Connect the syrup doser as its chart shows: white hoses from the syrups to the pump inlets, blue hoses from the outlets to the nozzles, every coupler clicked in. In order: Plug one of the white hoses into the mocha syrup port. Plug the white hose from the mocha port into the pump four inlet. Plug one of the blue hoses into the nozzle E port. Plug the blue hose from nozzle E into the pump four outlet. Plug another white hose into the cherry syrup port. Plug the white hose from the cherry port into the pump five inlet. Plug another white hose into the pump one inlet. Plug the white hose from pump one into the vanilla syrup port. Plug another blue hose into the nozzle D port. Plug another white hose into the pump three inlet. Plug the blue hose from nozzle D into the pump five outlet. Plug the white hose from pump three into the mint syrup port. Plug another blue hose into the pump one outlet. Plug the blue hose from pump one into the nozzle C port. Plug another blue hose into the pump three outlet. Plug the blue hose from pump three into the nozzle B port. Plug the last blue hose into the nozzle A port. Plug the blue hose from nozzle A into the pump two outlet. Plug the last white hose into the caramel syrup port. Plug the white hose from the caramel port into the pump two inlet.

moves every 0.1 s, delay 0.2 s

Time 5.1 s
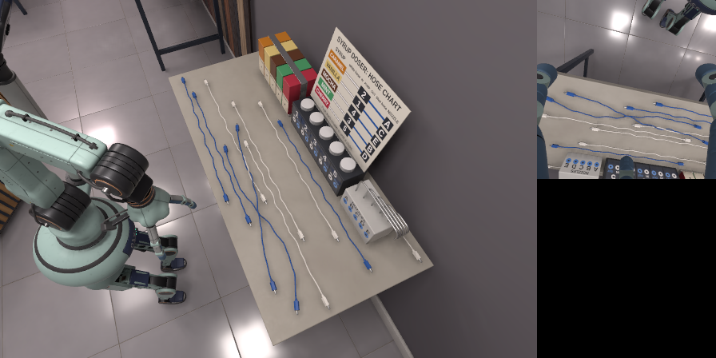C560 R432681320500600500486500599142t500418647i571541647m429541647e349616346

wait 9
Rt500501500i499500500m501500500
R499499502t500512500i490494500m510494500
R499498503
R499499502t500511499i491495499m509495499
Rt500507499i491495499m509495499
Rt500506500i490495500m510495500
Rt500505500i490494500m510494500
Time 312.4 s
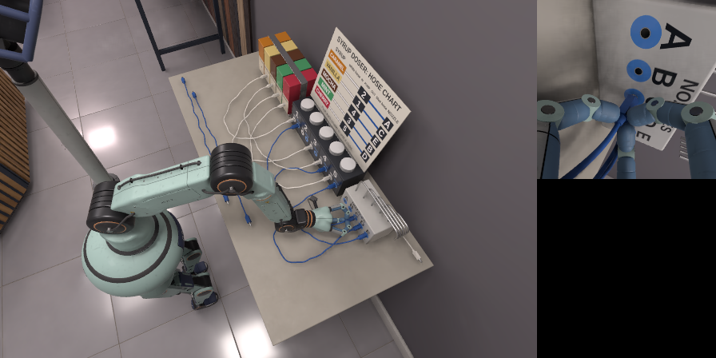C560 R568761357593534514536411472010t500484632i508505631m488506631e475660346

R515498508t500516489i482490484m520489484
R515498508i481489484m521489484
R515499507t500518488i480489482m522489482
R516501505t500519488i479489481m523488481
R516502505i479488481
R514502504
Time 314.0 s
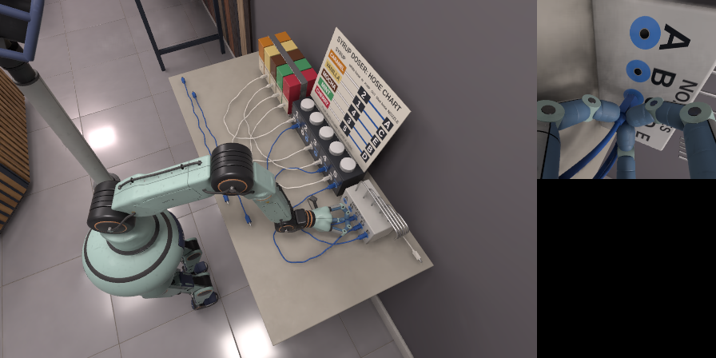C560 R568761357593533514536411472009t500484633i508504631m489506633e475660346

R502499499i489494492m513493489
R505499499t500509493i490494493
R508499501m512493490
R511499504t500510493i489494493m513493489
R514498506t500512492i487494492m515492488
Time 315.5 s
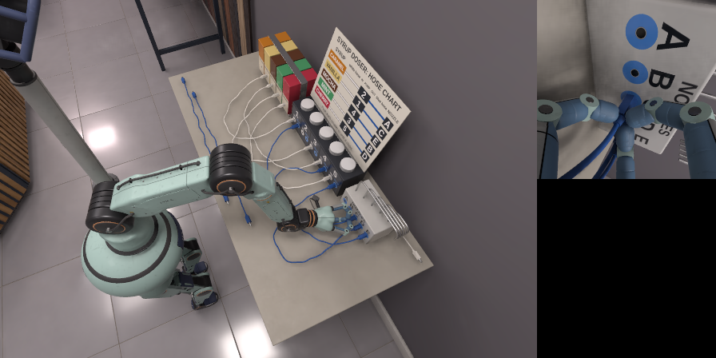C560 R569760357593534514537411472010t500483632i508504629m488505631e475660346

R496500497t500517488i482489484m521489481
R496500497t500515489i483490486m519489483
Rt500513490i486492488m517490484
Rt500511491i488493491m514491486
Rt500509492i490495493m512492488
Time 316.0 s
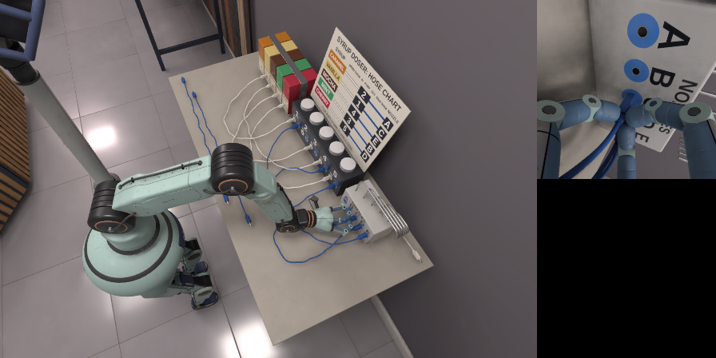C560 R569760357593533514536411472008t500484634i507504630m489506634e475660346

Rt500506495i494497496m508495493
Rt500501499i498499499m502499498
R496498500t500498500i501501500m499501500
R492493503t500496500i503501499m496502500
R487488509t500489500i512507501m488507501
R479486517t500492500i512507502
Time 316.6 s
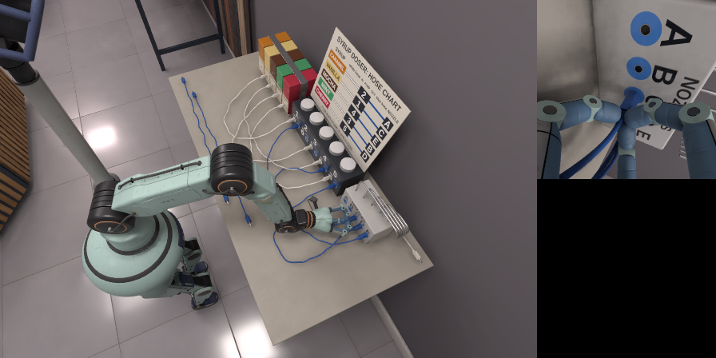C560 R568760356593533514536411472006t500485633i506503630m491506632e475660346

R471487525i510506502
R464489531501499502500t500499500
R459492535502498503500t500501500
R458494536503496505500m500500499
R458495537503495507500
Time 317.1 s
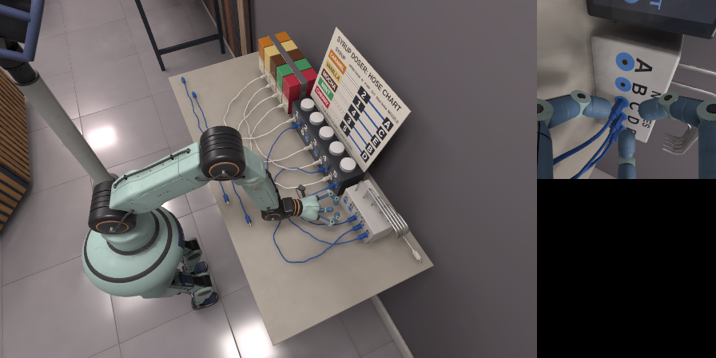C560 R554754366593535514537412472031t500475633i519511632m479512633e469650353

R459495536503493508500
R458496537503491510500
R458497537503490512500
R459498536502489513500
R459499536501488512500
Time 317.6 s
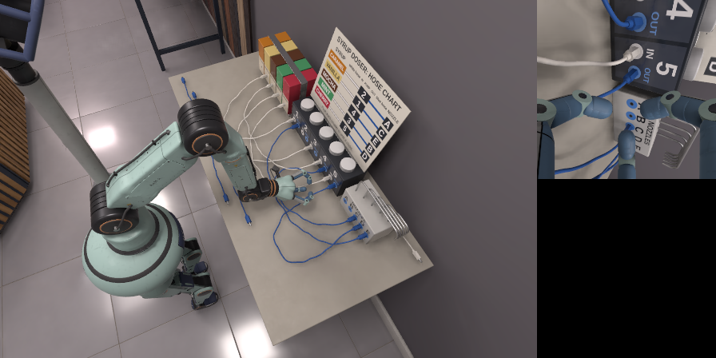C560 R531751385585545526551419473031t500476633i520511632m479512632e458639362

R458500537501488512500
R458500537500487513500
R460500537500487512500
R459500537500486512500
R459500537499486511500
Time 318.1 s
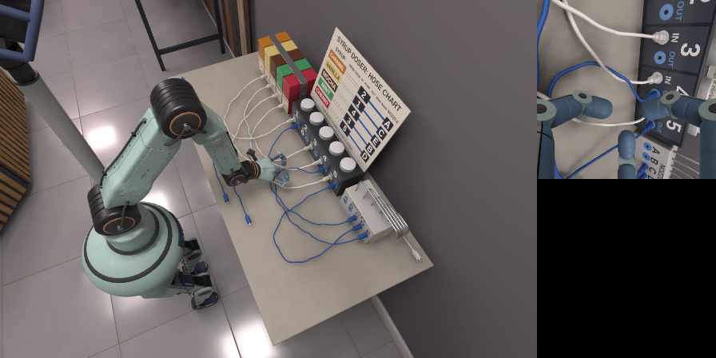C560 R507751405566562542572433484031t500476633i520511632m479512632e446629367

R460500536499485510500
R459500537500484511500
R459500537500484511500
R460500537499485510500
R459501538500484509500
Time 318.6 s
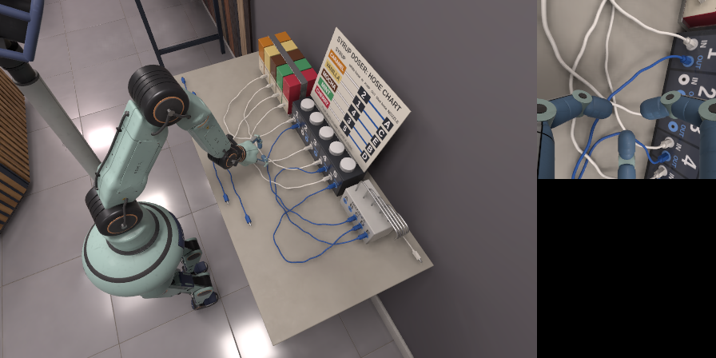C560 R484752424540573555585448506031t500476633i520511632m479512632e437624371

R459501538500484509500
R459501538500484509500
R459501538500484508500
R459501538501483506500
R459501538501483504500
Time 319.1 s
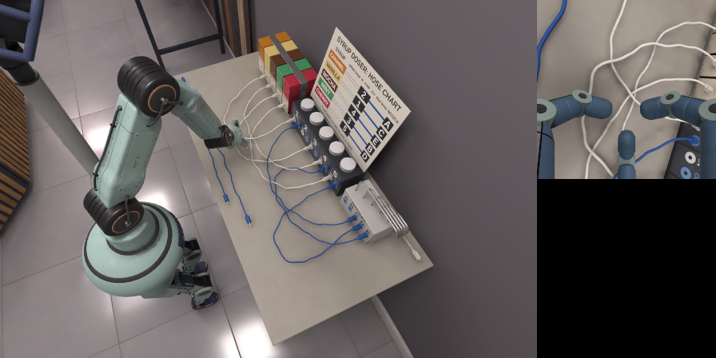C560 R460752443512578561588463531031t500476633i520511632m479512632e431623377

R459501537501484503500
R459501538501484502500
R460502540502485501500
R462503542502486501500
R467505544502488501500
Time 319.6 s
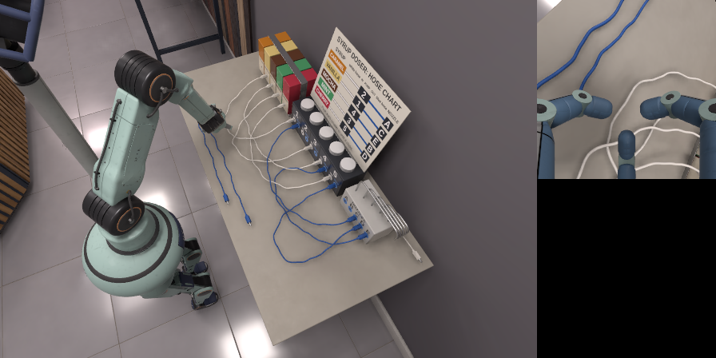C560 R436752463488578561577468555031t500476633i520511632m479512632e425627388

R471507547502491501500
R474509550502493501500
R478509549502495500500
R481509546
R484508541501499500500
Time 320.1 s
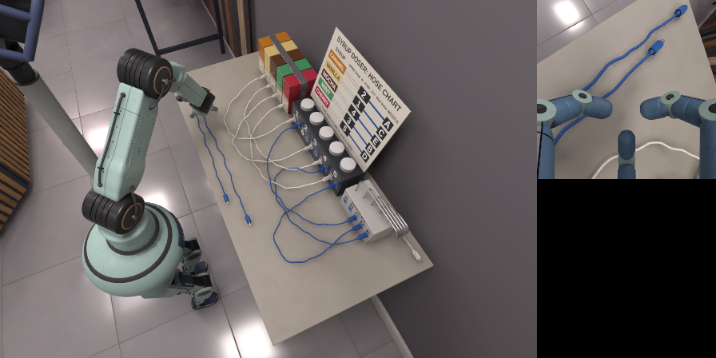C560 R418756487474576560565468569031t500476633i520511632m479512632e419637402

R488506532
R492504522
R496501511
R500499504
hold
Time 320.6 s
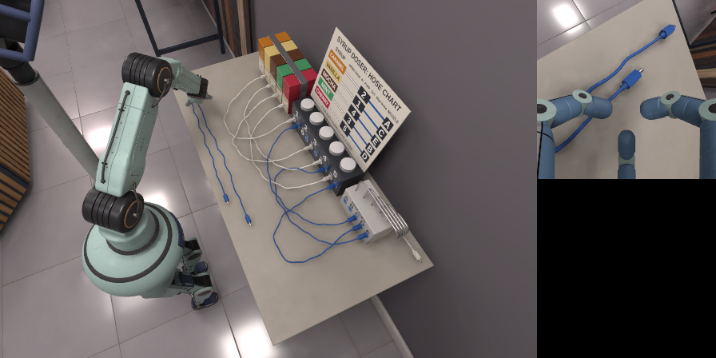C560 R409760505473576559563468571031t500476633i520511632m479512632e414647412

hold
R497504506
R493508514
R490511520
R488513522500499500500
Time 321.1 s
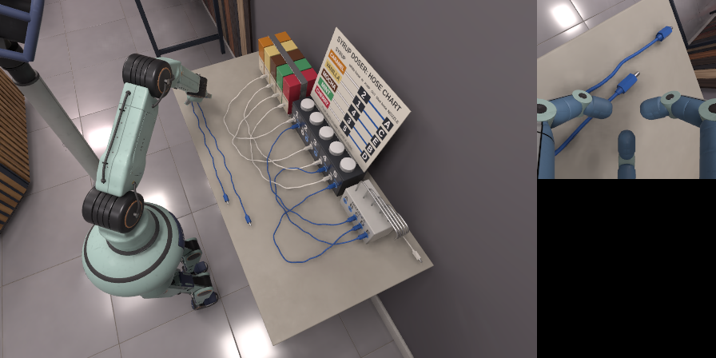C560 R408761508473576560563467570031t500476633i520511632m479512632e414648413

R490515518
R493517513
R496516507501500500500
R499514503
R500508501
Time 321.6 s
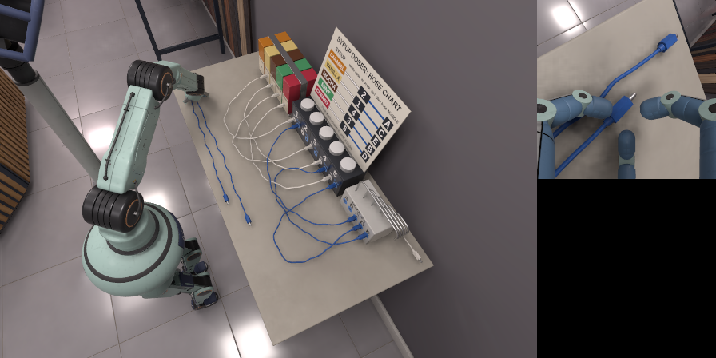C560 R403769517472576559562467571031t500476633i520511632m479512632e411658419

R501505500t500505500i495498500m505497500
R501505501t500510501i490495500m510494500
R502505501t500510501i490494500m510494500
R501504501t500497501i499499499m501499499
R501504501t500500499i497498498m505496497
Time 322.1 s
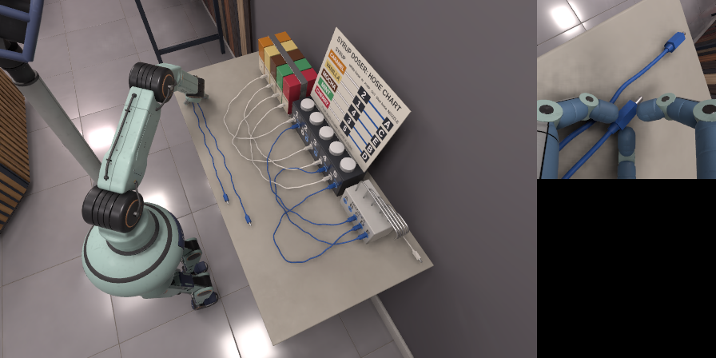C560 R402771517472575559563467571018t500485631i515509633m485509633e411661421

Rt500502498i496497497m507494495
hold
hold
R501501500i498499499
R501496500
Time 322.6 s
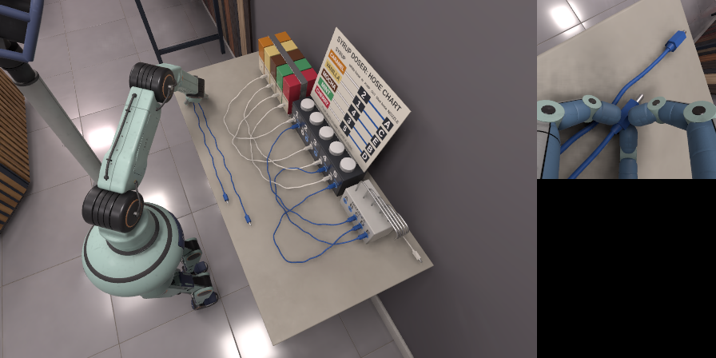C560 R403772518472575560563467571012t500485631i509505630m487510633e411662421

R501490500
R500483500t500503499i499500500m504495497
R500479500i500501501
R500478500t500503499
R500481500
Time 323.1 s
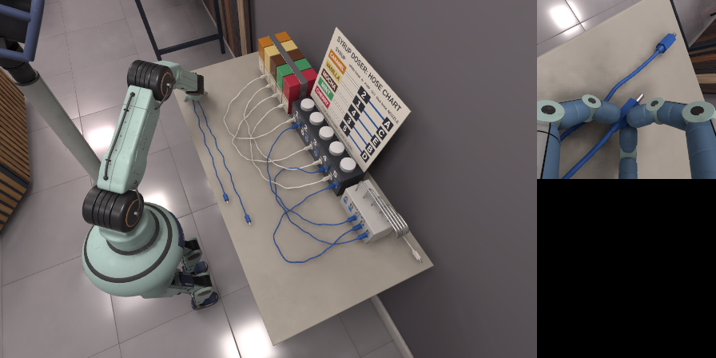C560 R403766518472575560562467571011t500485632i508504629m488509633e411659420

R500488500
hold
hold
hold
R509494494500501500500t500504498i499499499m505495496
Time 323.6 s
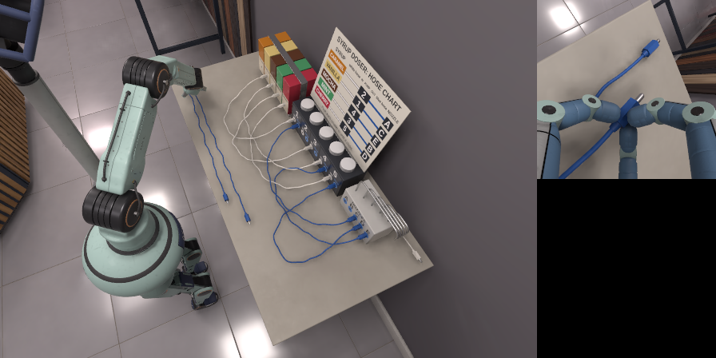C560 R403760518472575560562467571011t500485632i508505630m488509633e410654417

R519488487501502501500
R528482481502506501500
R534478477503510501500t500504497i499499499
R533477476505513502500
R531479478506516502500
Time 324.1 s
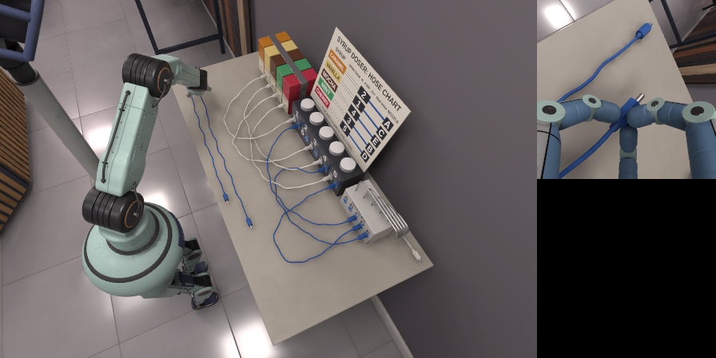C560 R412754512476574563567466566011t500485633i508505630m488509633e414648413

R529481480506518501500
R527482481506518501500i499499500m505494496
R527483481505518500500t500505497i498498499m506494495
R527482481505519500500t500504497i499499500m505495496
R526482482504519500500t500505497m506494495
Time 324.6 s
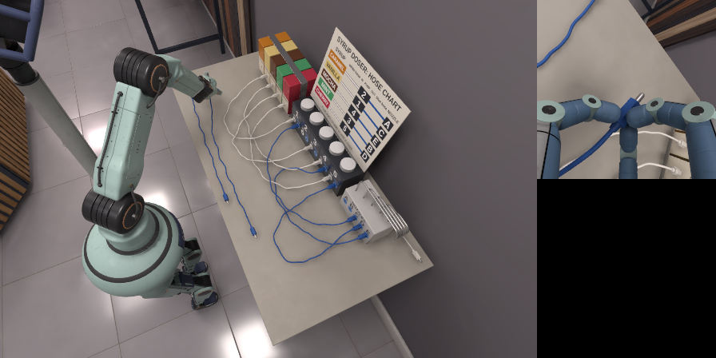C560 R429742501495565576584462538010t500485632i508504629m488509633e417636402

R527481482504519499500t500506497i498499499
R528481482503519499500t500506496i497499499m507493494
R529481481503519499500
R529483480502519500500
R529485479501520500500i498499499m508493494
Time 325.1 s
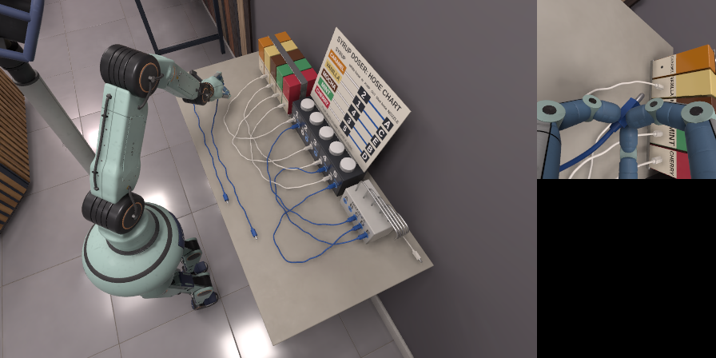C560 R445732492522560577592460504010t500485632i507504629m488509633e416627393

R528489478501519502500
R528492477501519504500
R528496477502519505500
R527499476503519506500
R526501475504518507500t500506496i499499500
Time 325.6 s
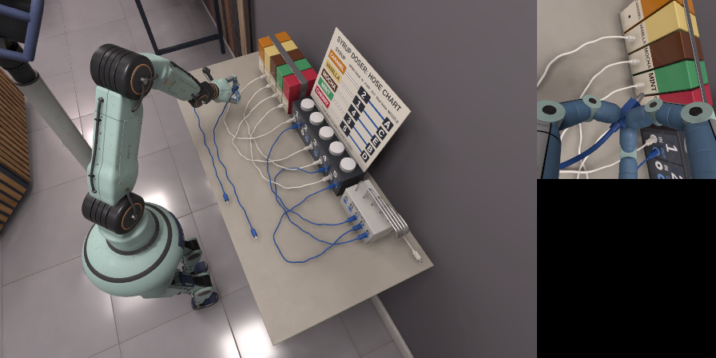C560 R462726480545559566589464471009t500485632i507504628m488509633e415622386

R525502475504517508500
R526503475504517508500t500504497i502500502m505494495
R526504474505517508500
R529504471507516508500
R533504467508515509500
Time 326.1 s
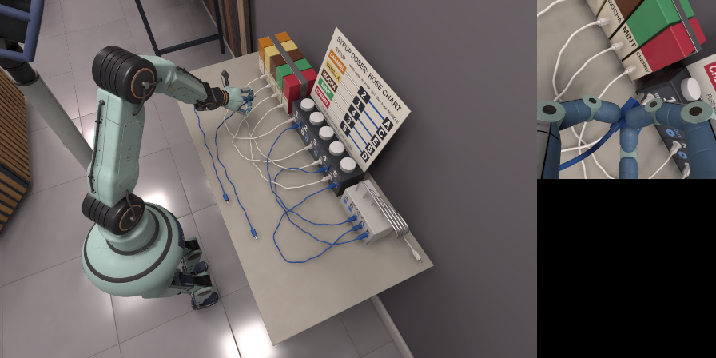C560 R476727466556562554579479442010t500485632i507504629m488509633e418620382

R534504465509511508500
R536505464510508506500
R536505464510504504500
R534506465510502504500
R535510465511501504500
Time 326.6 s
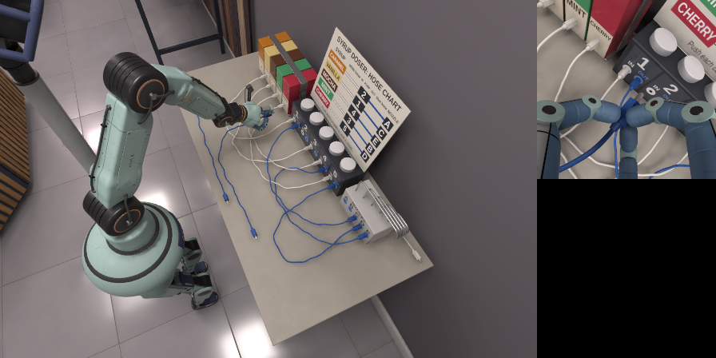C560 R495729448558562552566501425010t500485632i508504630m488509633e425620376

R537516465512500504500
R536525468511499504500
R534532472510500504500
R532539476508500503500
R530541480505500501500
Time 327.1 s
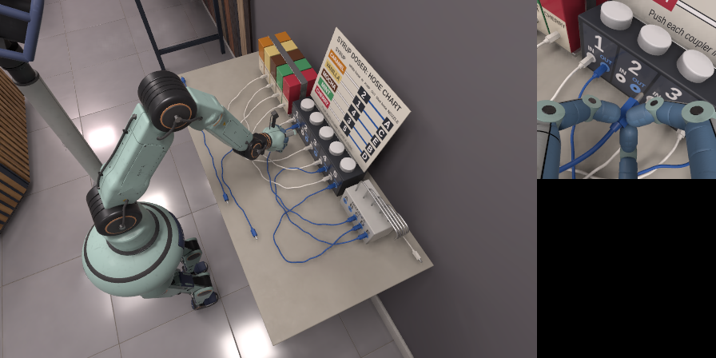C560 R514738431554555564565522427010t500485632i509504630m488509633e442626369

R528539486t500505497i499501501m504493496
R525535492i498500500m505493495
R520528498t500506496m506492494
R515519502t500507496i495498497m509493493
R508510502
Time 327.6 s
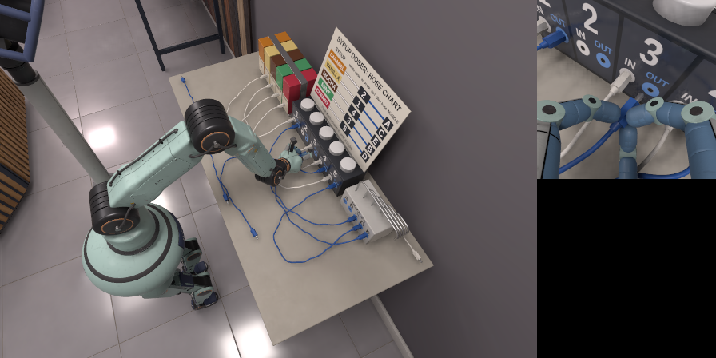C560 R530758424552552567564528429010t500485632i508504630m488509633e461645367

hold
R500500500
hold
R501500501t500508496i497498499m510492493
R504500503500500501500m509492493
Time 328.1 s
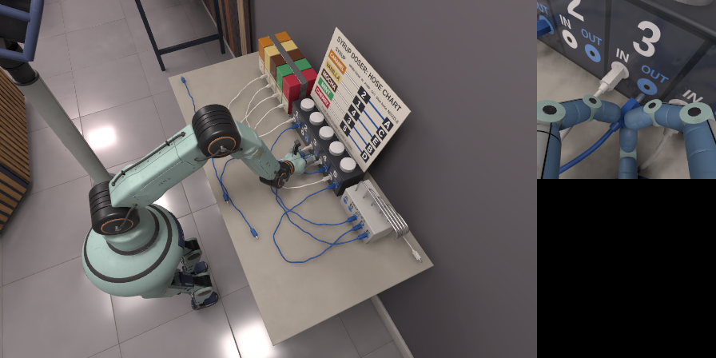C560 R532762425553552567564528428009t500485633i506504628m488509633e465651368

R506499504t500508495i497498499m511492492
R505499503500500501500t500509494i496498498m512491491
hold
Ri497498499
hold
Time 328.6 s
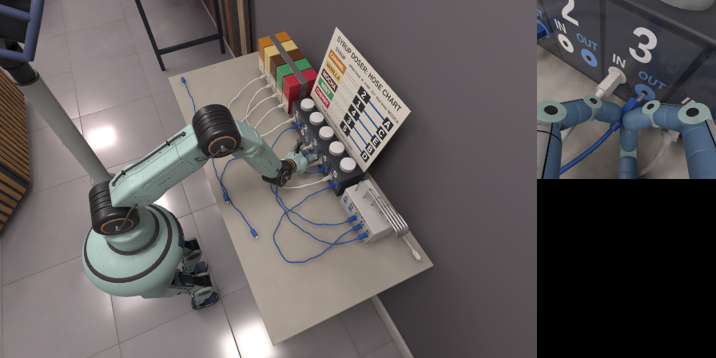C560 R534762426552553567563529428007t500485633i504503627m488509634e465651368

hold
hold
hold
hold
R502501501
